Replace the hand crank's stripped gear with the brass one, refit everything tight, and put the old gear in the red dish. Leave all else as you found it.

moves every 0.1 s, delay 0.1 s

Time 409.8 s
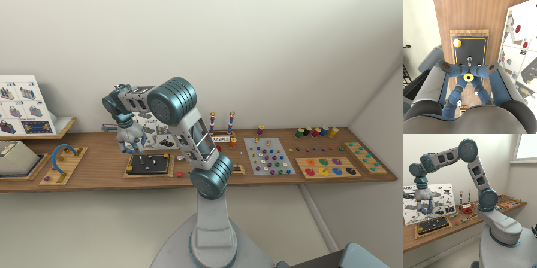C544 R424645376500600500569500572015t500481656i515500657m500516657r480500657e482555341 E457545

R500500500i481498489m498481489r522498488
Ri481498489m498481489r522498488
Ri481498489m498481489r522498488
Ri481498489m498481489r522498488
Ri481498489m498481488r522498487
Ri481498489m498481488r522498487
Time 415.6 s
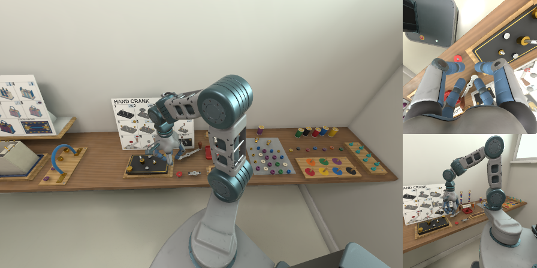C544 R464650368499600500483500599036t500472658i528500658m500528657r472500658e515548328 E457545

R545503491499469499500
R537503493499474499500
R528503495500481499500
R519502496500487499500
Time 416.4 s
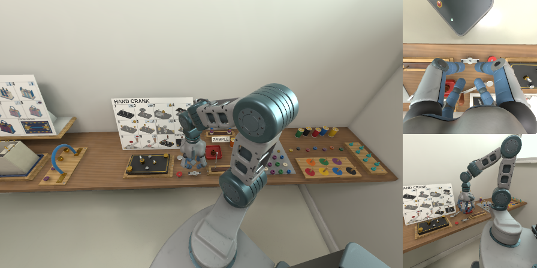C544 R492653362500600500427500568036t500472658i528500658m500528657r472500658e532547318 E457545

hold
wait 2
R500511500
R500524500500499500500
R499533501e486504520
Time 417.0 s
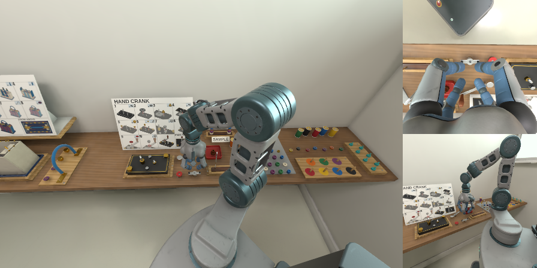C544 R492654363500600500427500568036t500472658i528500658m500528657r472500658e531547319 E457545

R499536501e485508522
R500534499
R499528500
R499520500
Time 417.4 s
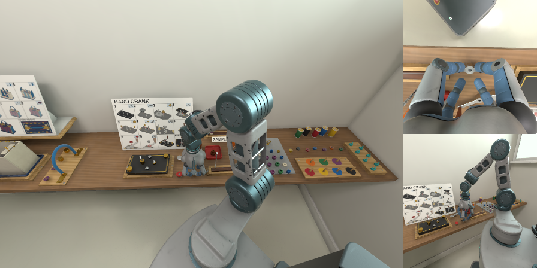C544 R491671363500600500426500567036t500472658i528500658m500528657r472500658e524550328 E457545

R501513500
R501506500
R500502500
hold
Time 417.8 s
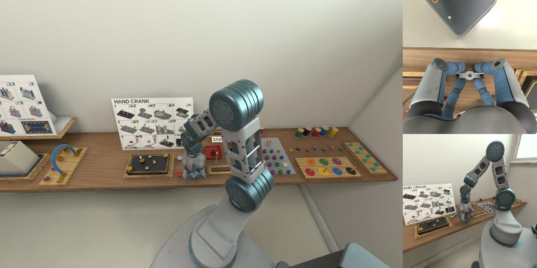C544 R491676363500600500426500567036t500472658i528500658m500528657r472500658e520552332 E457545

hold
Rt500505500i494500500m500495500r505500500
hold
Rt500506500i494500500m500495500r505500500
Rt500506500i494500500m500495500r505500500
Rt500506500i494500500m500495500r505500500
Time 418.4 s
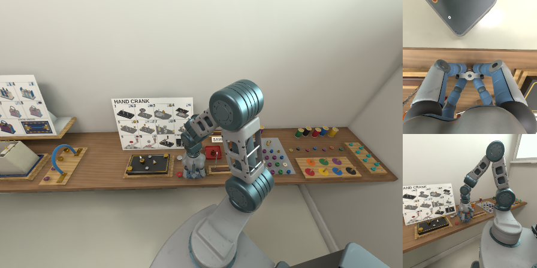C544 R491676363500600500426500567027t500477658i522500658m500523658r477500658e520552332 E457545

Rt500503498i495500497m500496498r504500498
Rt500508495i487500493m500487493r512500493
Rt500513492i480500488m500479488r520500488
Rt500514493i478500488m500478488r522500488
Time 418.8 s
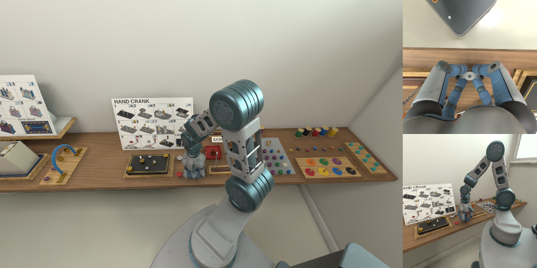C544 R491676363500600500426500567022t500480657i520500658m500521657r479500657e520552332 E457545

hold
hold
R500490500
R498481500r520500490
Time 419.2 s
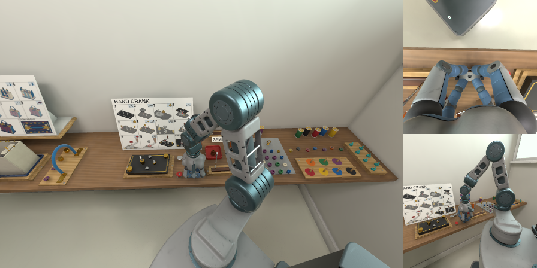C544 R492675363500600500426500567019t500481656i519500657m500520657r480500656e520552332 E457545

R493477501
R486478503
R475479507
R465481510
